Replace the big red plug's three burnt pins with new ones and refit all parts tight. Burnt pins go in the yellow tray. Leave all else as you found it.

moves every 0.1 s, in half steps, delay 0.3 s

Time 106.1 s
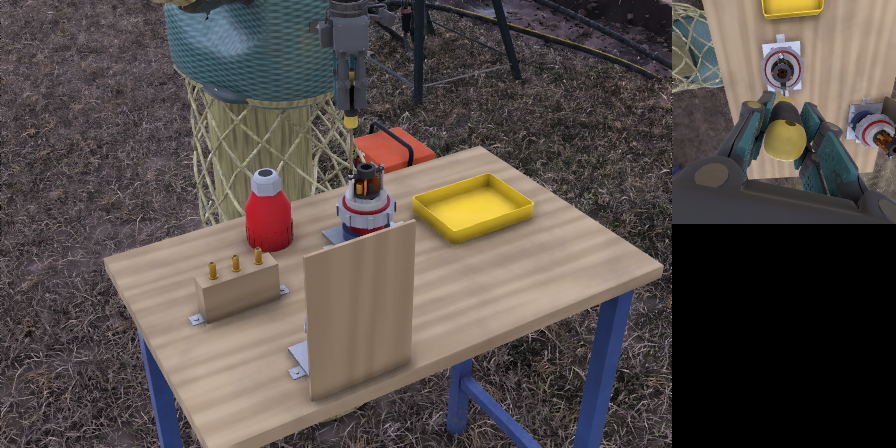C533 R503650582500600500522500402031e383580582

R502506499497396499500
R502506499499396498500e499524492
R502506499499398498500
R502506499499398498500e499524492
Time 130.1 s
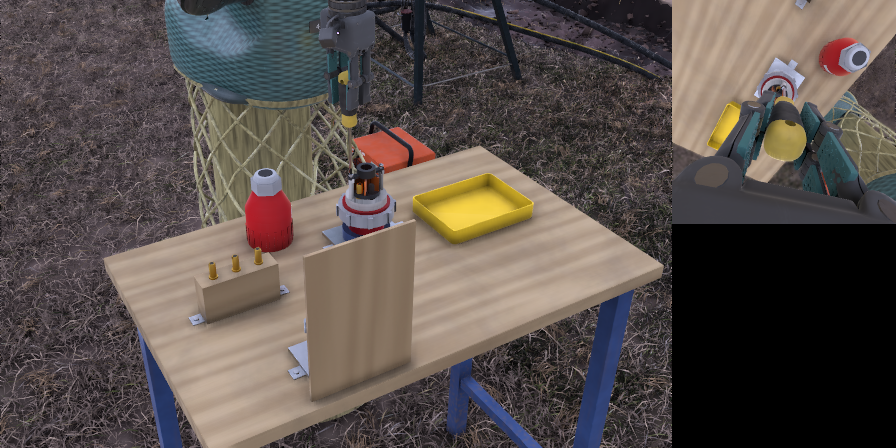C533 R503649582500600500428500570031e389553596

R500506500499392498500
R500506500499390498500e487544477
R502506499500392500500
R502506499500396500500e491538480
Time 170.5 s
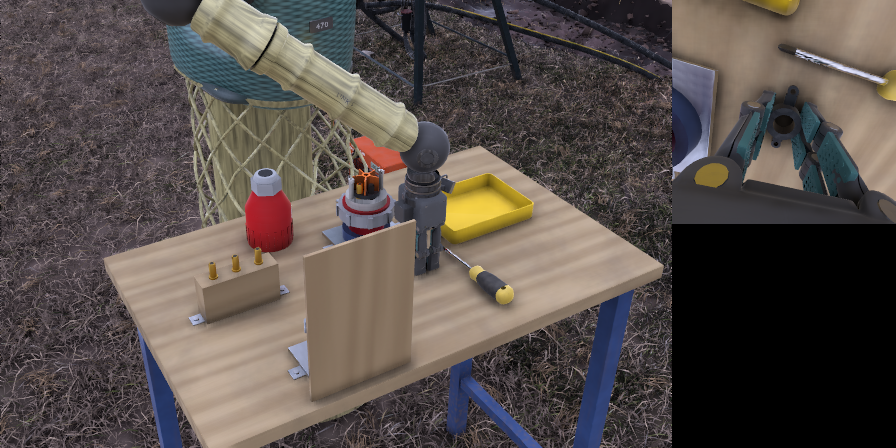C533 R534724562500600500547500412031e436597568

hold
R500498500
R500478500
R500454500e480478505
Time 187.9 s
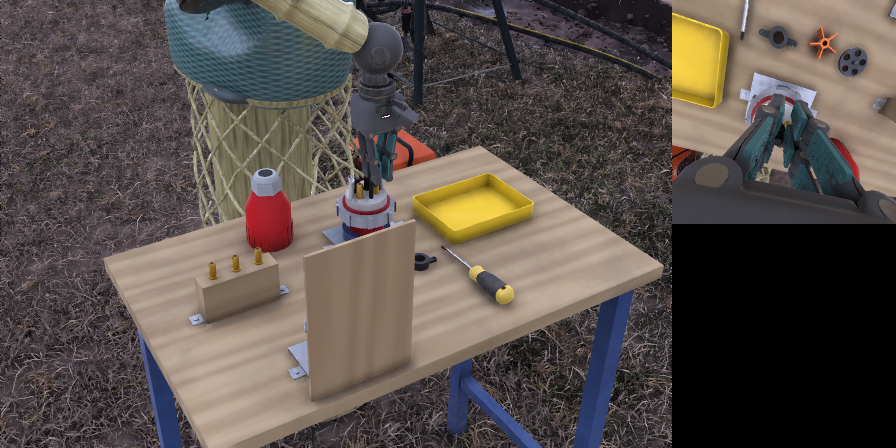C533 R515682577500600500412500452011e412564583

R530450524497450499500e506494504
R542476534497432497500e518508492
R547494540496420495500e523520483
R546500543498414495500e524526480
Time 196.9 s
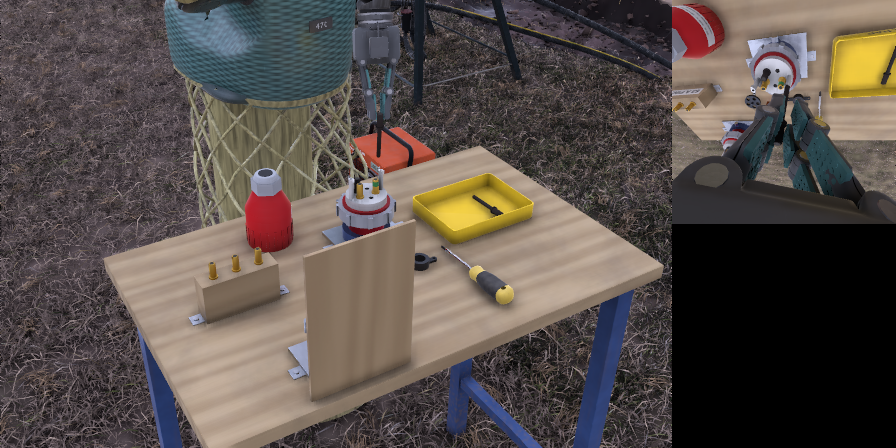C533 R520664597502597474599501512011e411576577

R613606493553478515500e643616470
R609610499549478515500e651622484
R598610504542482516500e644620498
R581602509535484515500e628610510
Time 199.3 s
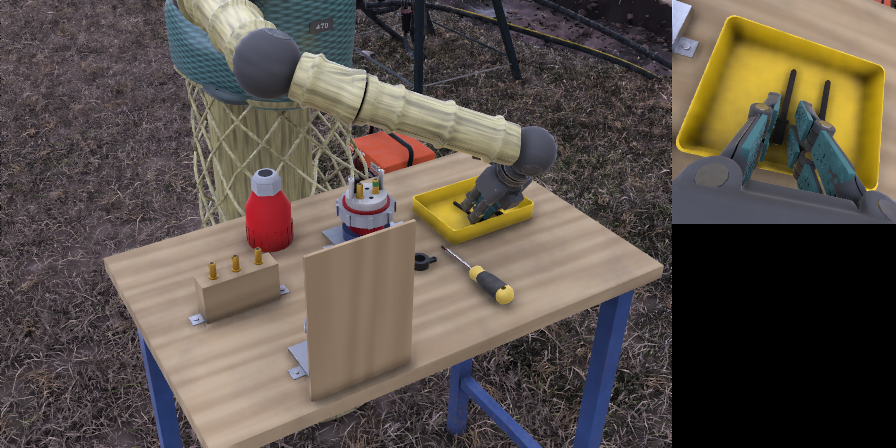C533 R566720597473582551588500547020e469631571

R508460488494500496500
R511430480480500489500e480440496
R510408474463500482500e463406495
R495406474457504478500e445396494
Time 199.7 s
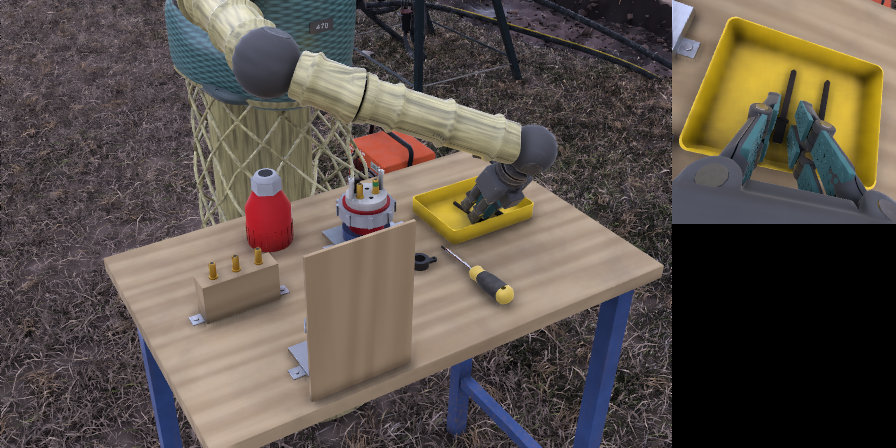C533 R567718596473582550588500547020e469629571

R472420482460508479500
R434442490469514485500
R403460498478520490500e387440492
R382474505484524494500e372454494
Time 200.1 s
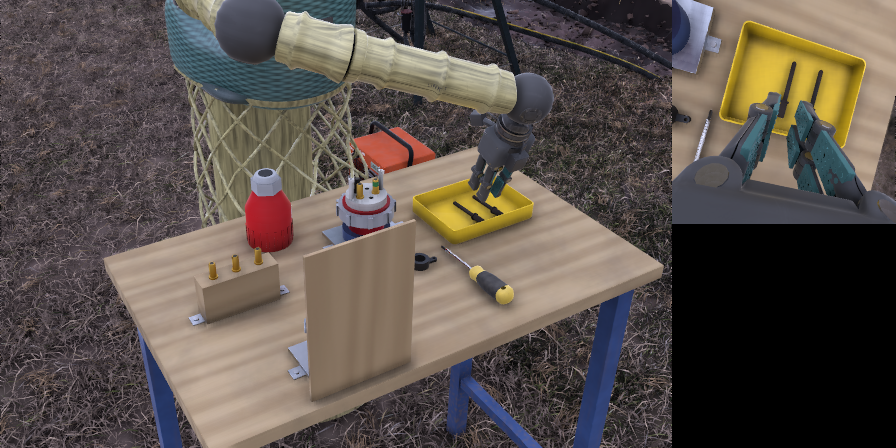C533 R568701591484594530589500546020e461612570

R373480509489524496500e370464500
R371482510490524498500e366470506
R371484510491524500500e370476513
R373484511491524500500e372482518
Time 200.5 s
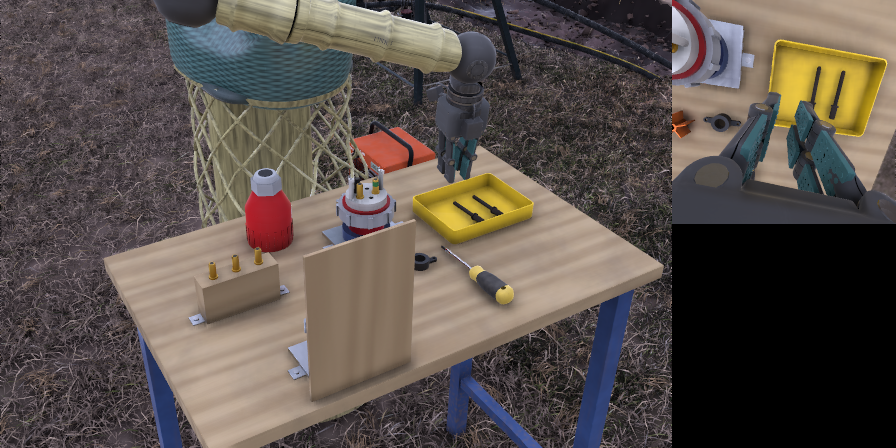C533 R549691590496599512594500533020e437597569

R381484510489522500500e380488521
R408492506493518503500e410496519
R443496504497512503500
R474498501
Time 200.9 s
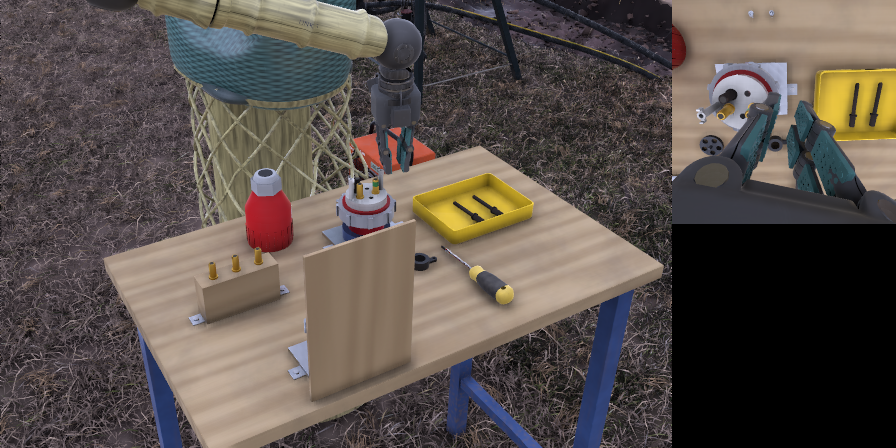C533 R521687592500600504599499516020e408591571

hold
hold
hold
hold
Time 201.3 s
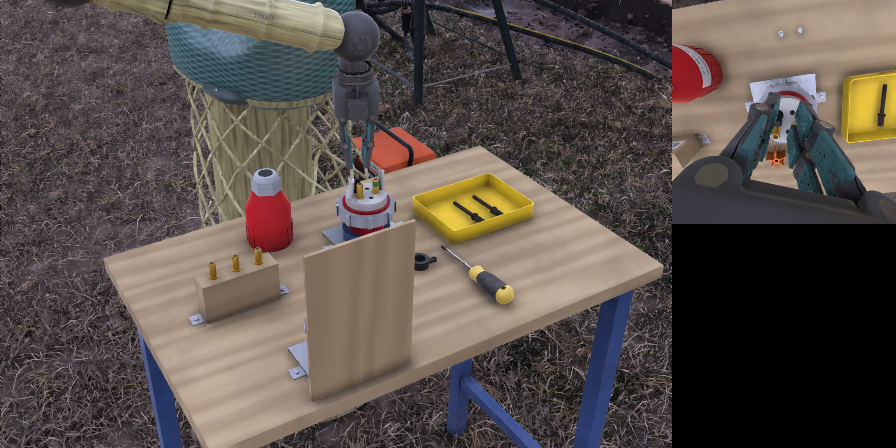C533 R506686593500600500600500506020e393590575

hold
R500514500
R500528500497502499500
R499534498
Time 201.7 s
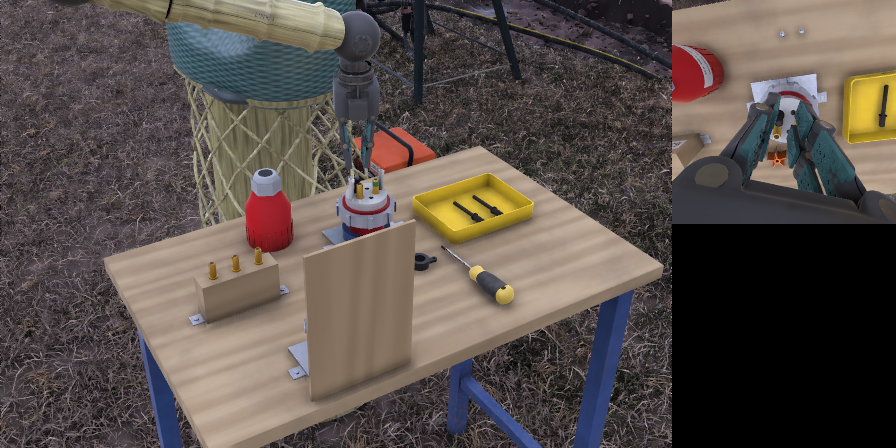C533 R506686593500600500600500506020e393590575

R500532500500500500500
R500528500
R501520502e504516494
R501510502
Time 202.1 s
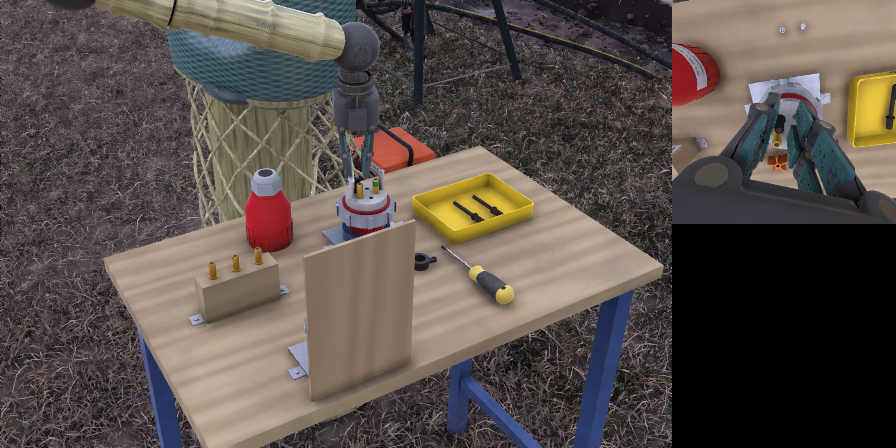C533 R506691593500600499600500506020e394592574

hold
hold
R500500500500500500487
R500500500
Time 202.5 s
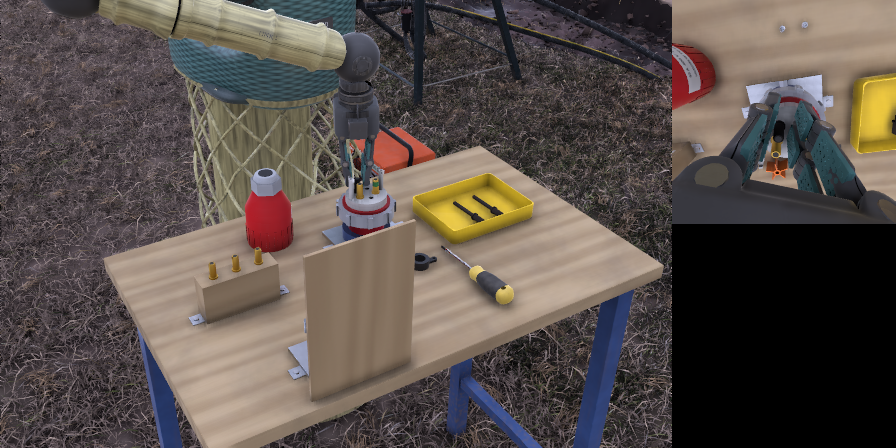C533 R506695593500600500600500506020e395594573

hold
hold
hold
R501500502500500500496
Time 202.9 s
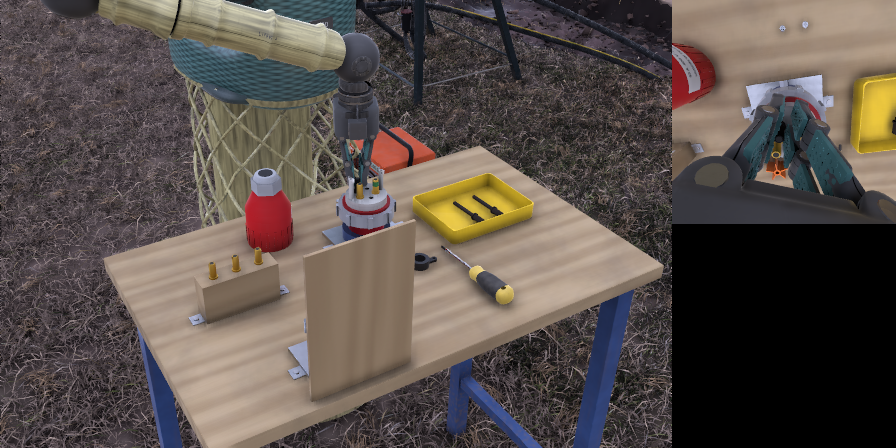C533 R506695593500600500600500506011e395594573

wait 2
R500488500
R500472500
R501446502
R503420501e482468515
R503404501e481466517
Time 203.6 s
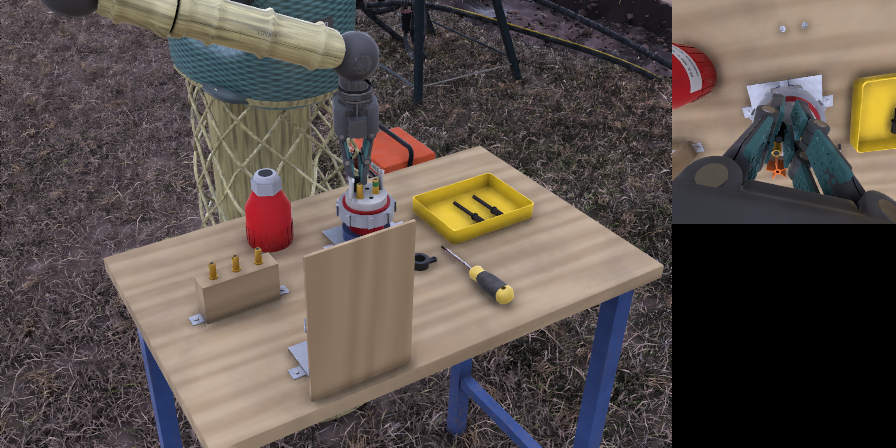C533 R506693593500600500600500506011e394593573

R503402501e484462518
R511408506503494501500e496462515
R525420511505488502500e515468509
R546454514510482502500e544482495
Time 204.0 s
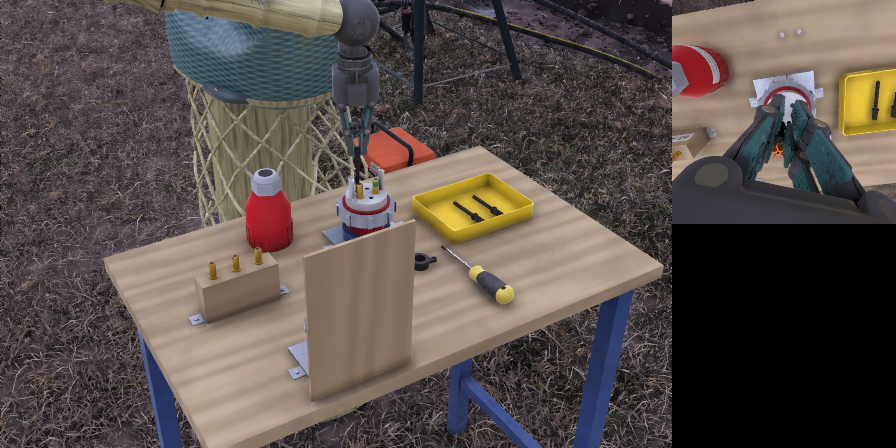C533 R506676593500600500600500506011e391588576

R568492515514476502500e573500482
R588536511527472505500e606526467
R603568504537472509500e629554459
R609590494541474512500e642578460
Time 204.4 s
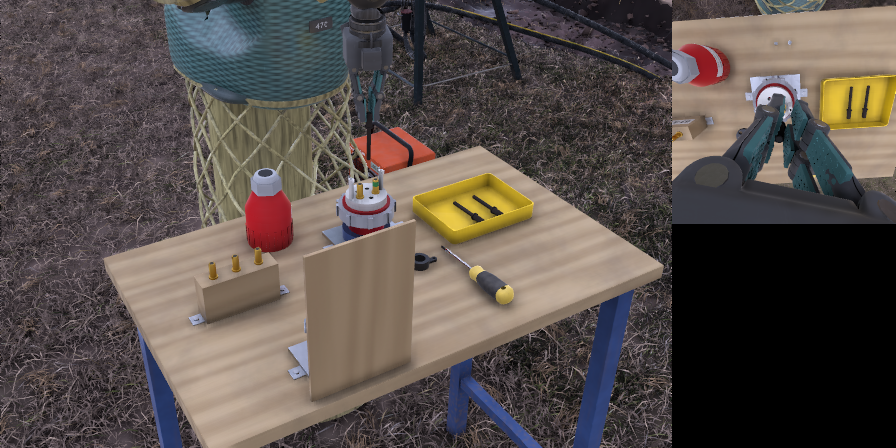C533 R515663596498600507598500519011e399581576

R605602490542478514500e645594467
R596604494539482513500e640600478
R585598499534484513500e627598491
R558584507522488510500
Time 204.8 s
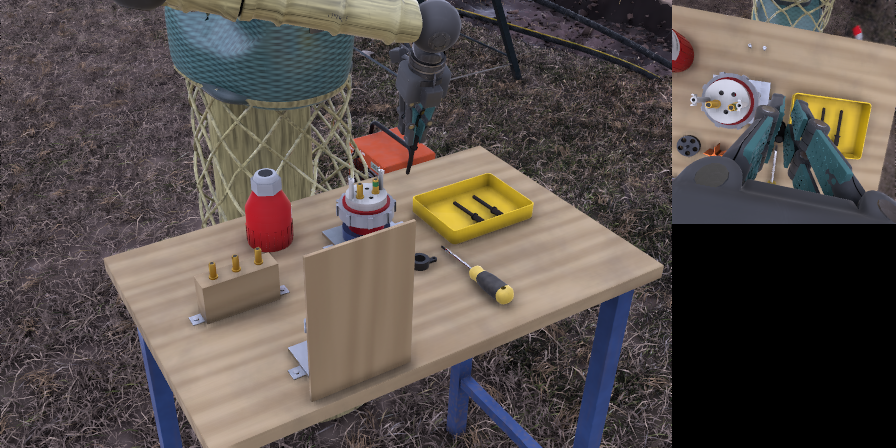C533 R538680595484593535592501538011e430597568

R531566515511494506500
R506550519505498502500
R495538518
R498530501
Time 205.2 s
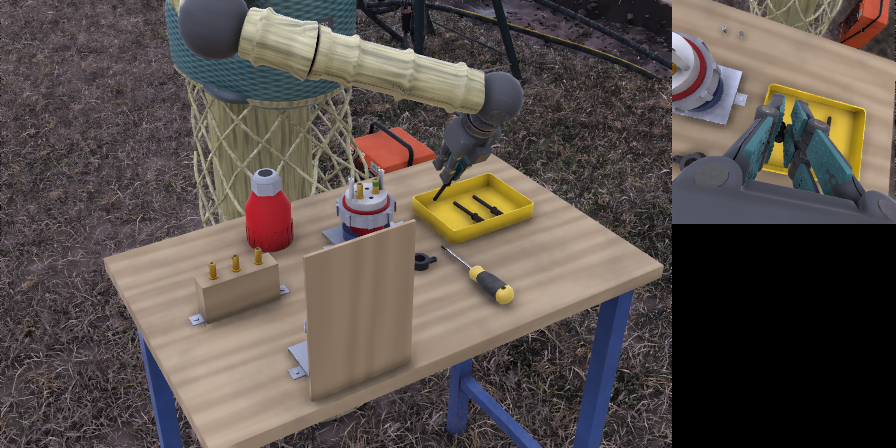C533 R551698597473583550589501546011e452613568

R508526483500500500500
R514532474e518528501
R514540474e518534501
R512546477
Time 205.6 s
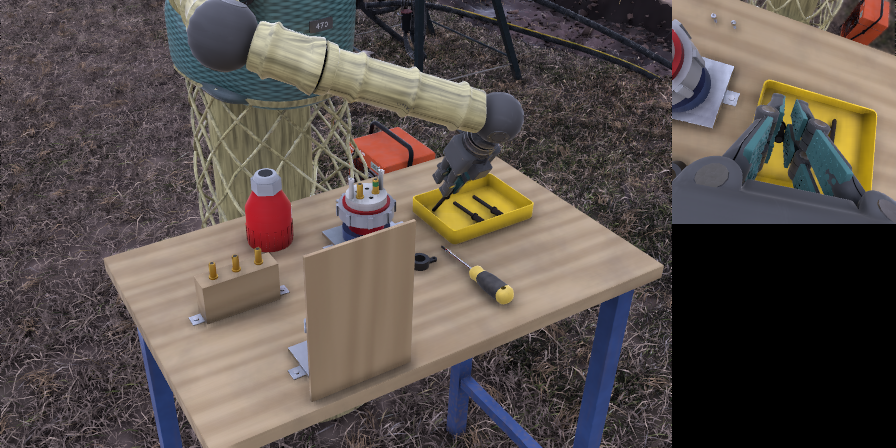C533 R551705598473582550588500547011e453616567

R510548482
R506544489
R506534493
R503520497
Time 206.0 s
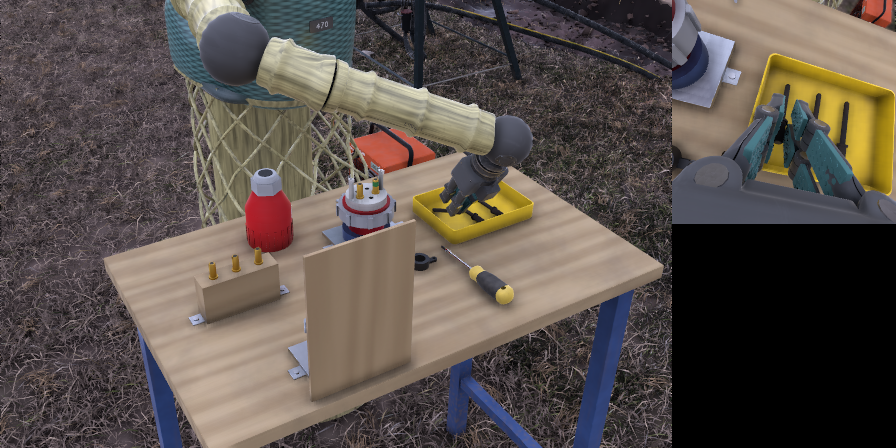C533 R554715592473582551588500547011e458624568

hold
hold
hold
R501500502500500500510
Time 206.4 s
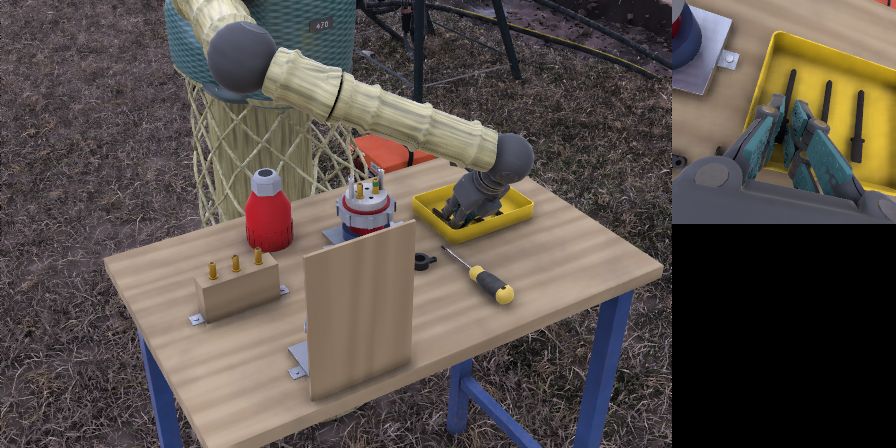C533 R555720591473582551588500547011e459626568

R501500502500500500509
hold
hold
hold
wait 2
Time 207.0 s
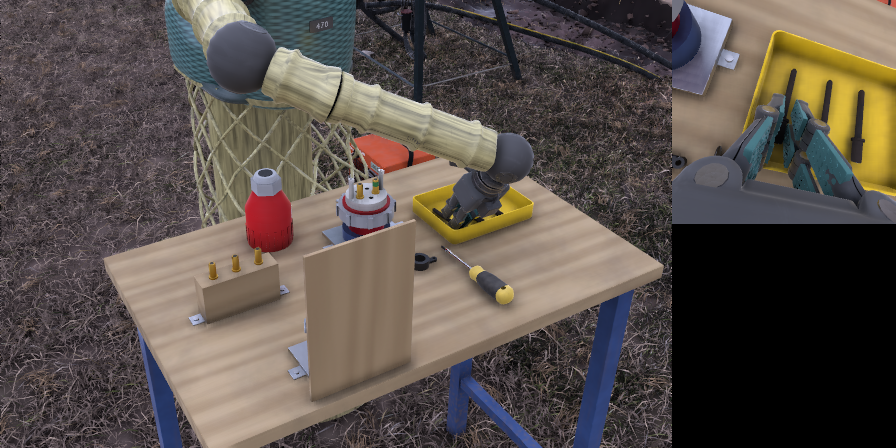C533 R555720591473582550588500547011e459626568

hold
R501490497
R505472491497500499500
R510446484488500492500e484460498
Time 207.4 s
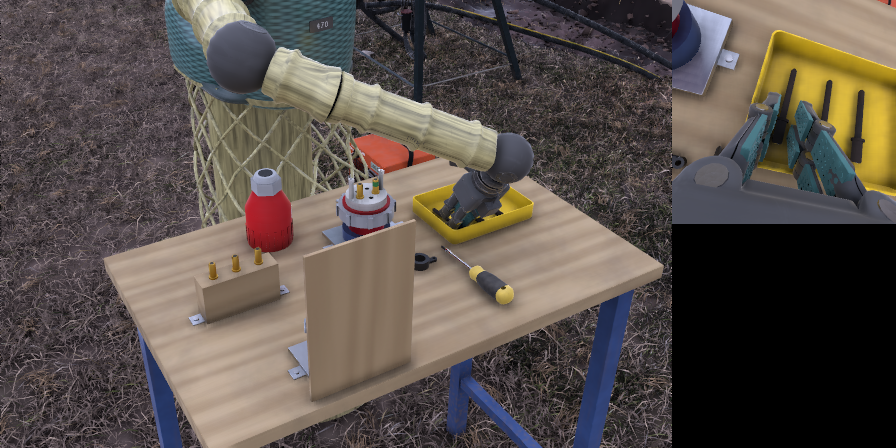C533 R555720591473582550588500547020e459626568

R513420476471500485500e473428499
R506406469460500481500e454404501
R488406464460502479500e437402502
R458418460466506483503e415416501
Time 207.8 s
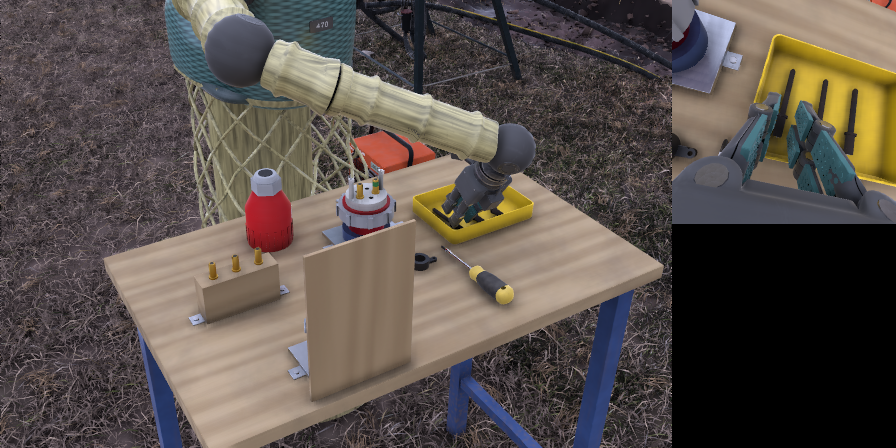C533 R556714589475585547588500547020e458622568

R423436456475508489503e390438499
R399452456486510493500e379460500
R390462456491512495500e375472504
R386470457493512499500e374482509
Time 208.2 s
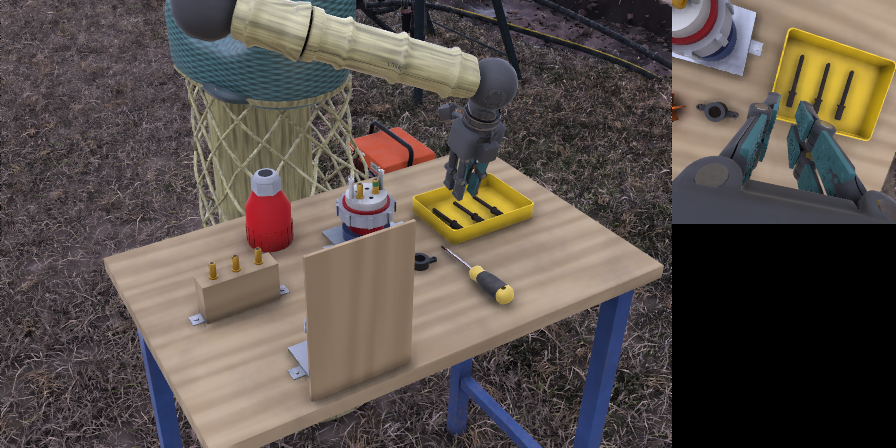C533 R551693580490598519590500544023e438599568

R384478456493512499500e374492513
R381488455495512498500e374500518
R381502455496512500500e382508521
R381512455494512501500e384520524
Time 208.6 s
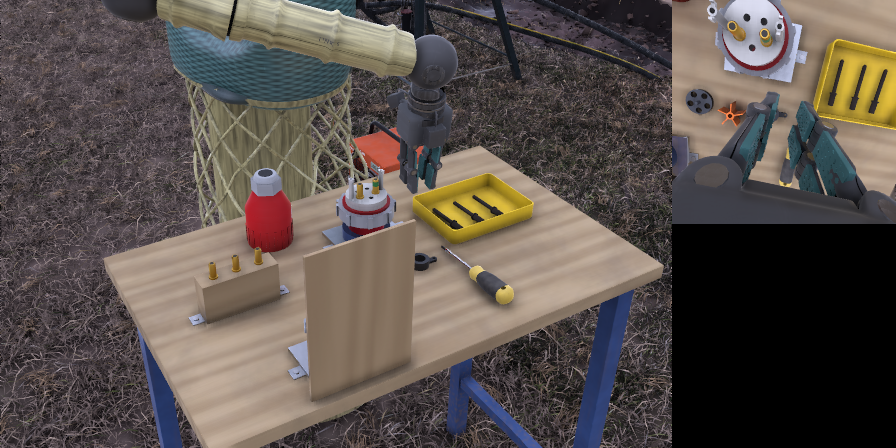C533 R530685571495599513593500537023e417595569

R384518456494512501500
R382520457494512501500
R384520456493512499500e390532539
R384518456493510499500e396536543
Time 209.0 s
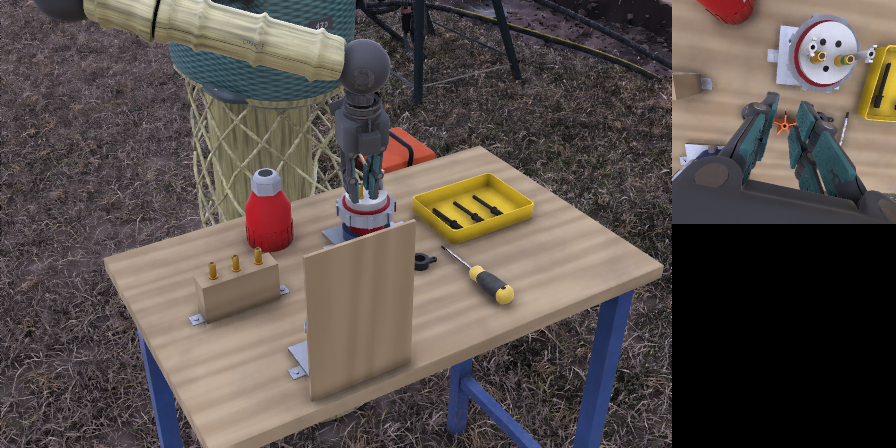C533 R504685561498600508596500529023e389597574

R386520457494510501500e402538545
R405516464494510501500
R434512475495508502500
R465506485496504502500
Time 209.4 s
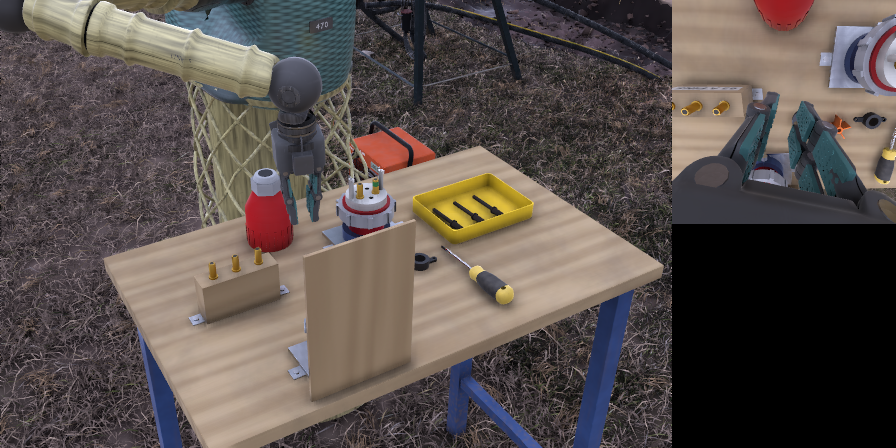C533 R478689551500600503598499520023e365603582

R489502494
hold
hold
R499520503
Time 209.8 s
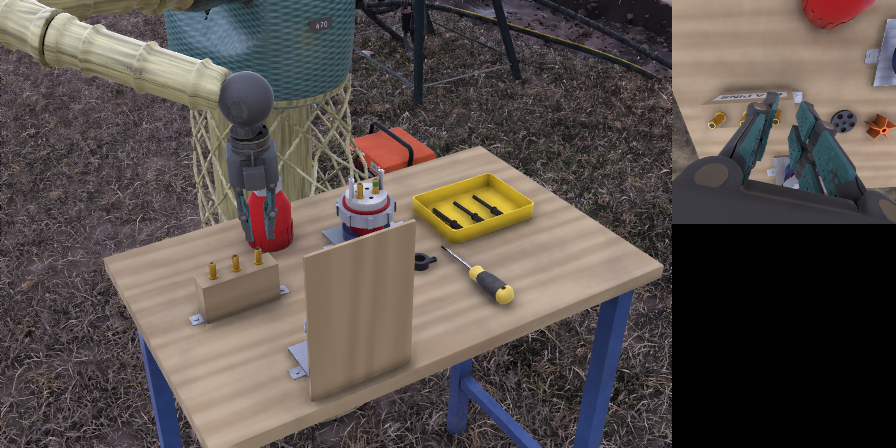C533 R462692545500600500599500515023e352609589

R495540504
R497542503
R500530500
R501516502
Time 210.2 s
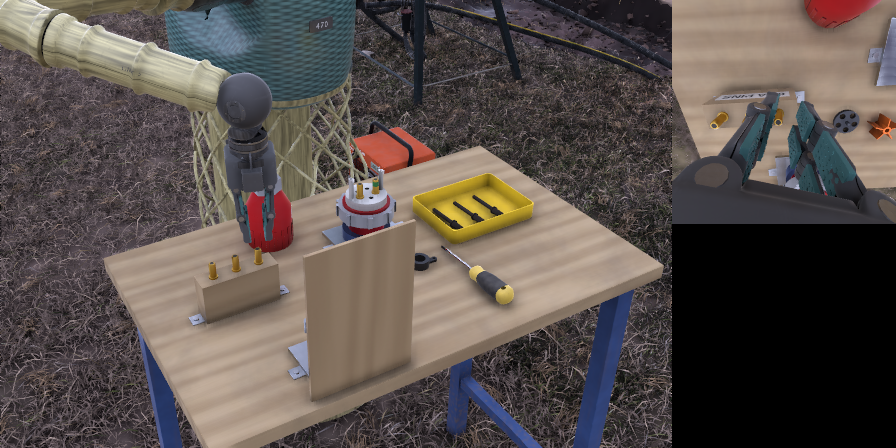C533 R461694545500600500599500514023e352609589

hold
hold
R500498500500500500484
hold
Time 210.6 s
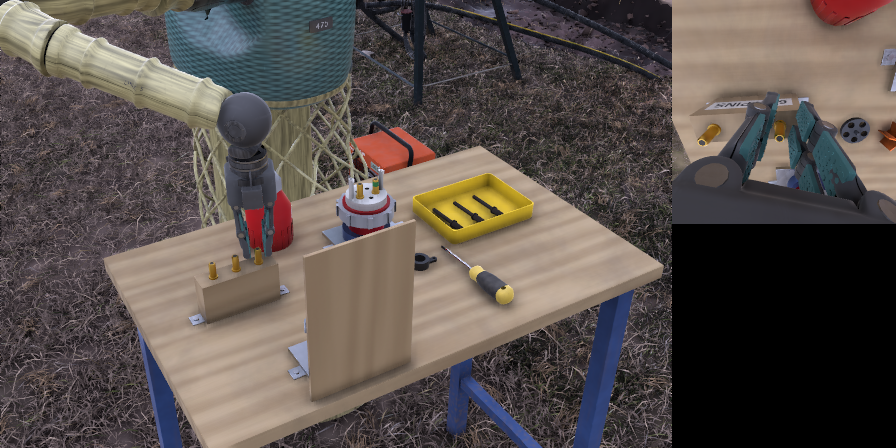C533 R461701545500600500599500515023e353611588

hold
hold
hold
R503498501500500500496
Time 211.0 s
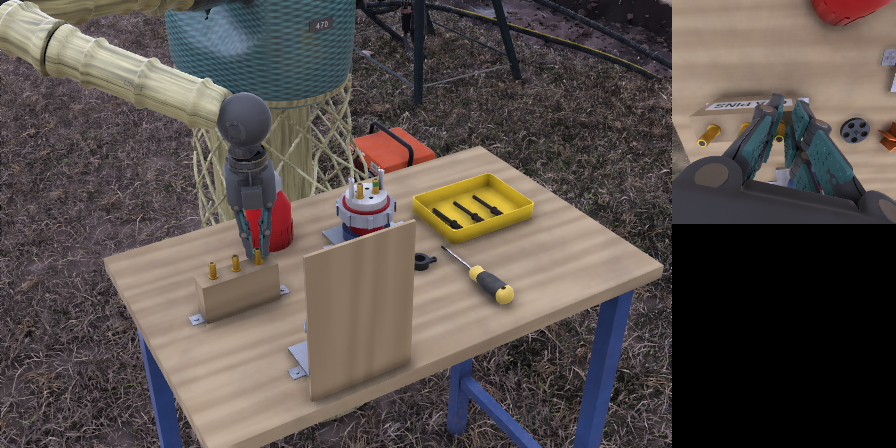C533 R460701545500600500599500515011e353611589

hold
R501500502
hold
R501496502
R501486502
